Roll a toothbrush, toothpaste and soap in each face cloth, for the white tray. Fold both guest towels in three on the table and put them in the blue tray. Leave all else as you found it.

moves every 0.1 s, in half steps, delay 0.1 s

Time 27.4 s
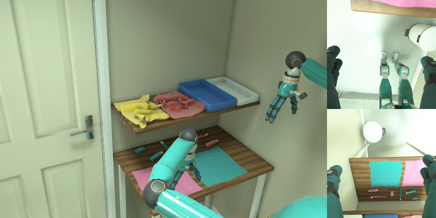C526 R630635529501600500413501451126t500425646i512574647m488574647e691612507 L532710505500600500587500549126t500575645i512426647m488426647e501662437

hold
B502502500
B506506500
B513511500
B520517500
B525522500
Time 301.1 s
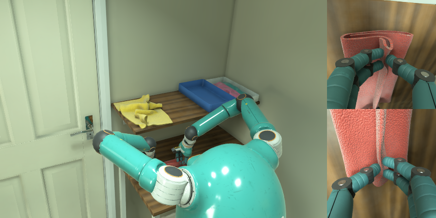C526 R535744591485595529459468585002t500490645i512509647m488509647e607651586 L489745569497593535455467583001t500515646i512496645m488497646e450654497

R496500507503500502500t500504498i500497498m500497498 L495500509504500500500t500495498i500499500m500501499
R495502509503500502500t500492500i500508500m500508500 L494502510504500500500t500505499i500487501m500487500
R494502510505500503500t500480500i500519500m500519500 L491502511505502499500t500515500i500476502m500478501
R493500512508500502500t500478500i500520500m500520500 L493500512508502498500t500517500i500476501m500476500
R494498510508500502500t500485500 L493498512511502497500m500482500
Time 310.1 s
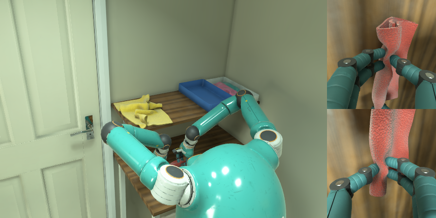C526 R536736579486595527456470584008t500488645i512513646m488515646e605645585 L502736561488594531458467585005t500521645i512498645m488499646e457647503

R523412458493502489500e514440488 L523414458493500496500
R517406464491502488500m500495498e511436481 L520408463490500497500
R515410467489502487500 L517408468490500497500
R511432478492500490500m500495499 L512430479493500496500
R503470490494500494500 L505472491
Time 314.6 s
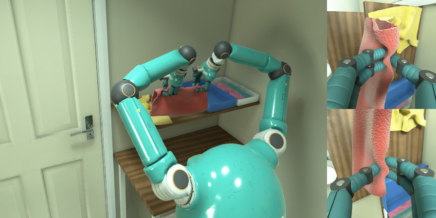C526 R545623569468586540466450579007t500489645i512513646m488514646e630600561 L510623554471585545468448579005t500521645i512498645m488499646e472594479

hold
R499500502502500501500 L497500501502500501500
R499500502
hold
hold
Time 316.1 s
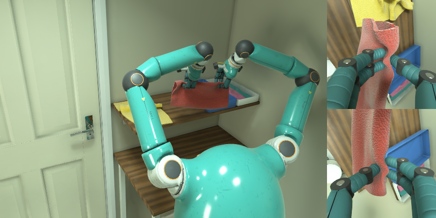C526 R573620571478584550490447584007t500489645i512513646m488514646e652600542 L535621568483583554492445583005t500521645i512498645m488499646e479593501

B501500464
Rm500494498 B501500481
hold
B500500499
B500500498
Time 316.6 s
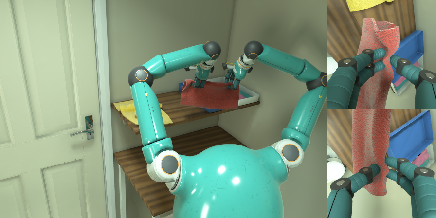C526 R582620571483584551498447585007t500490645i512513646m488514646e660600532 L544621570488583555500445583005t500521645i512498645m488499646e484593511

B499500495
B499500494
B500500492
B501500491
B500500489
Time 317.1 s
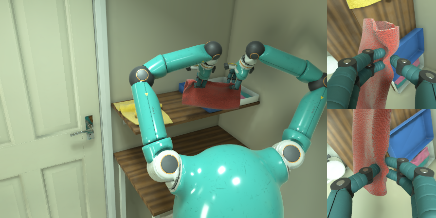C526 R584620570484584552500447585006t500490645i512513646m488514646e661600530 L546621570489583555502445583005t500521645i512498645m488499646e484593512

B500500488
B500499487
B500499487
B500500486
B500500485
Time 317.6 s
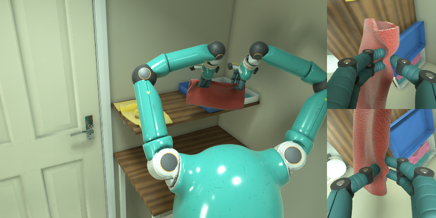C526 R588620569486584553503447585006t500490645i512513646m488514646e664600525 L550621571492583556505445583005t500521645i512498645m488499646e487593516

B500500484
B500500483
B500500482
B500500482
B500500482
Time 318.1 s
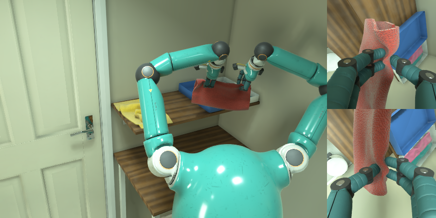C526 R595620567490584553509447585006t500490645i512513646m488514646e667600519 L557621572496583556511445583005t500521645i512498645m488499646e490593520

B500500483
B500500483
B500500482
B500500482
B500500483
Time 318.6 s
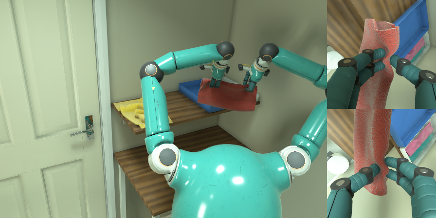C526 R601620565493584554515447584006t500490645i512513646m488514646e670600512 L564621572499583556516445582005t500521645i512498645m488499646e493593525

B500500484
B500500485
B500499486
B500499487
B500500488
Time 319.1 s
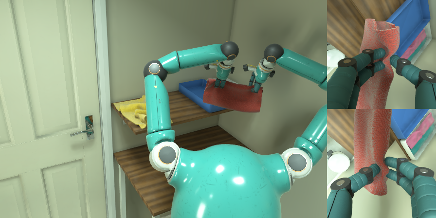C526 R607620563497584554519447583006t500490645i512513646m488514646e672600506 L570621572503583556521445581005t500521645i512498645m488499646e497593529

B500500489
B500500490
Ri500495498 B500500492
B500500493
B500500494
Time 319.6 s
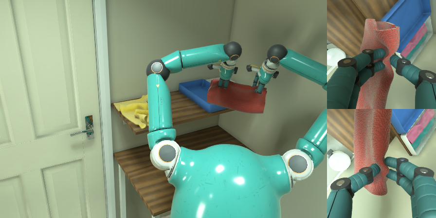C526 R611620561499584554522447582006t500490645i512513646m488514646e674600502 L574621572505583556524445580005t500521645i512498645m488499646e499593532

B500500496
B500500498
hold
hold
hold
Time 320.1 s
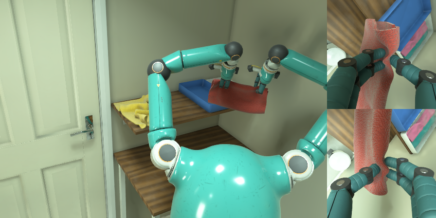C526 R612620561499584554523447582006t500490645i512512646m488514646e674600500 L575621572505583556525445579005t500521645i512498645m488499646e500593533

hold
hold
hold
hold
hold
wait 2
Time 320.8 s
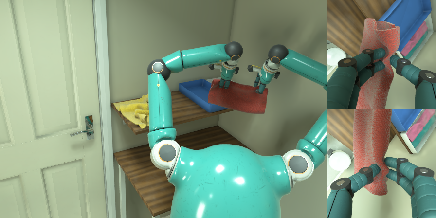C526 R611620561499584554523447582006t500490645i512512646m488514646e674600500 L575621572505583556525445579005t500521645i512498645m488499646e500593533

hold
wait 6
R485500526503508502500 L491500539504508500500
R468500553507518504500 L481500579508518502500
R458504566507522504500 L472502597510520503500
R458502566507522504500 L472500597511520502500
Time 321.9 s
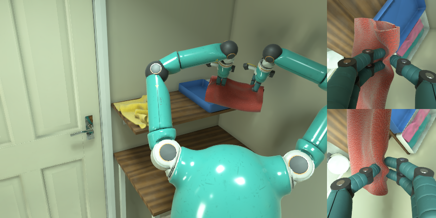C526 R607620568502582557531446578006t500490645i512512646m488514646e670598504 L573621583509581558532442575005t500521645i512498645m488499646e498596535

R461500561509520505500 L477498593511522502500
R464500560509520505500 L478498592512522503500
R464502560508520507500e445490530 L478500592512520503500
R460502563509520505500 L477502593511520502500
R460500563510520503500 L476502591512520500500
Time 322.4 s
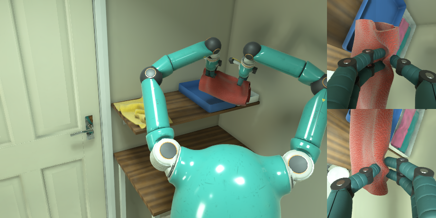C526 R598621583509579560546443568006t500490645i512512646m488514646e655596514 L568620605518576563545437563005t500521645i512498645m488499646e492604542

R460502560510518503500 L478500584513518498500
R460502560510518503500 L480502584511518497500e497526517
R461502561511518502500 L481504582511518497500e501526517
R460502560511516502500 L481504582512518496500
R459504562508516502500 L480504584512516496500
